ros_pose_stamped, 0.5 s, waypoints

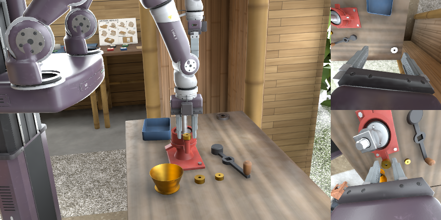R 425 -18 125, -1 0 -100, 100 7 -1, 35. L 454 320 318, 0 0 -100, 0 100 0, 94. Base. Camera 453 -956 552, -9 93 -35, 100 8 -5
right_pose: {position: {x: 0.4253, y: -0.0181, z: 0.1250}, orientation: {x: -0.681, y: -0.732, z: 0.002, w: 0.004}}
right_gripper: {position: 0.0354}
left_pose: {position: {x: 0.4544, y: 0.3204, z: 0.3182}, orientation: {x: 0.000, y: -1.000, z: -0.002, w: 0.002}}
left_gripper: {position: 0.0940}
base: {forward: 0.0000, left: 0.0000, turn_left: 0.000}

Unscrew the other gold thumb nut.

right_pose: {position: {x: 0.4249, y: -0.0177, z: 0.1254}, orientation: {x: -0.641, y: -0.767, z: 0.001, w: 0.001}}
right_gripper: {position: 0.0204}
left_pose: {position: {x: 0.4545, y: 0.3204, z: 0.3181}, orientation: {x: 0.000, y: -1.000, z: -0.002, w: 0.002}}
base: {forward: -0.0002, left: 0.0000, turn_left: 0.000}
